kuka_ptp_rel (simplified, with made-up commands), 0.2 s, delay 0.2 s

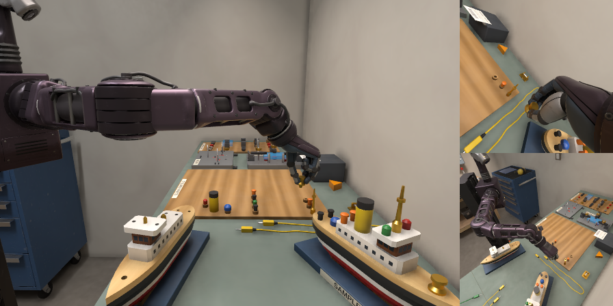R joints 70 95 -73 81 72 -51 33, 409 -621 134, 5 -2 -100, 77 -63 6, 7, tips 12 29 105, 20 49 106, 5 48 105, -8 36 49, -18 35 45. Torso joints 651. Base. Camera -166 -853 357, 77 59 -26, 61 -79 -1

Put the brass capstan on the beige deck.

PTP_REL {A1 -0.08, A2 6.92, A3 -1.40, A4 1.74, A5 5.67, A6 2.21, A7 -6.41}
GRIP(0.0)
